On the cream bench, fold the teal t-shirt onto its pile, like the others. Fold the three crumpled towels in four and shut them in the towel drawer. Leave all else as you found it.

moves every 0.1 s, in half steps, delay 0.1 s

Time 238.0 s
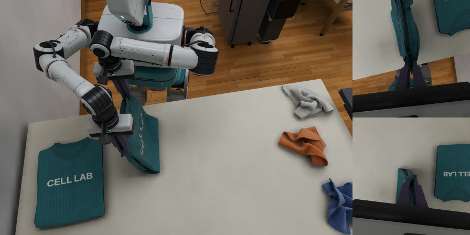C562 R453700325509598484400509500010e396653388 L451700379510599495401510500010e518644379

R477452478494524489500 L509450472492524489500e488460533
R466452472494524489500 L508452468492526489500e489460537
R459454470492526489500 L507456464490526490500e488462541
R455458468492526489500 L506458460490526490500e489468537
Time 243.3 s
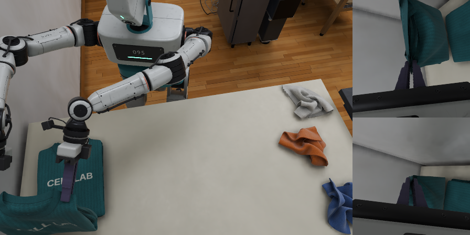C562 R365686273486557419490581558009e357659401 L419686282480556420491581558009e496657377

R509530516500502500500 L509530516
R506534519 L506534519
R502536520500502500500 L504536520
R498538521502500502500 L498538523502500500500
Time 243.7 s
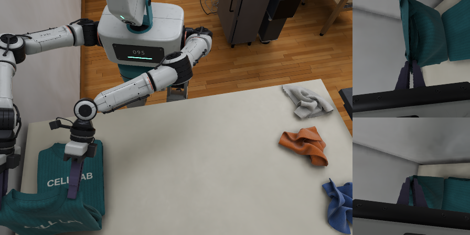C562 R366693277485556419490581558009e354660404 L420693286480555419491581558009e501656376

R497540523 L497538523
R497538525504500499500 L497538523502500500500
R495536526 L495536526504500499500
R493536528504500499500e483502518 L495536527504500499500
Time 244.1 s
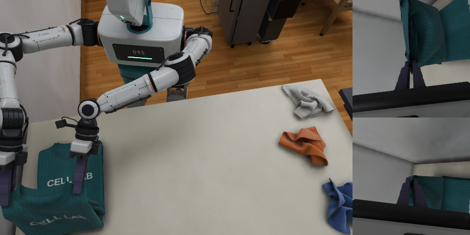C562 R366702282484558420490580560009e349662407 L420702291480557420490580559009e502656375

R495536527504500499500 L496536529504500499500
R495532527 L496534529504500499500
R496534529504500499500 L496532529504498499500
R494534532 L496534529504498499500
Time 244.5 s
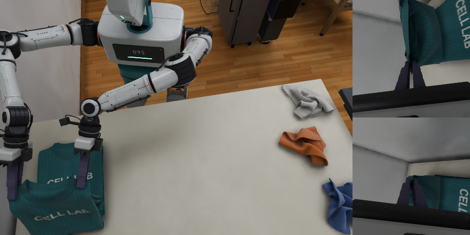C562 R364709288484559421490579561009e345664411 L419709297480559422490578561009e502656375

R494534532504500501500 L494534532504500499500
R494532532504500501500 L495532534504500499500
R495530534504500499500e477524519 L495530534504498499500
R493530534504500499500e476526521 L495530534504498499500
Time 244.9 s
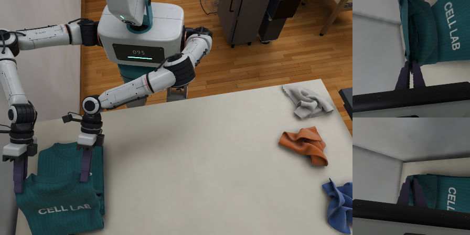C562 R363717295484562423489577563009e341667415 L417716304481561423490577563009e500657375

R493530534504500499500 L493530536504500499500
R495526534504500499500 L495526534504500499500
R494524532504500499500 L496522531
R495518526 L495518527502500500500
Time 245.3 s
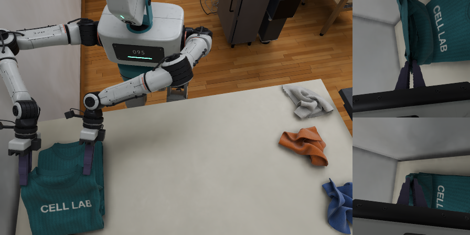C562 R362723303485564424489575565009e337671420 L416723312482563425489575565009e499657375

R498514519502500500500 L496512519502500500500
R498506511 L498506511
hold
R500500500
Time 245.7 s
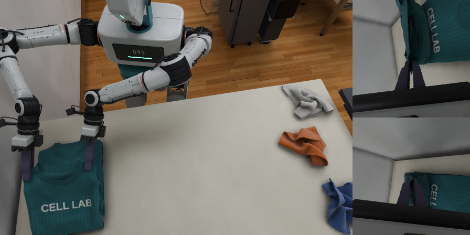C562 R361725306485564425489574566009e335672422 L416725316482564425489574566009e498657375

hold
hold
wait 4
Le509528484
L498500500e518554470
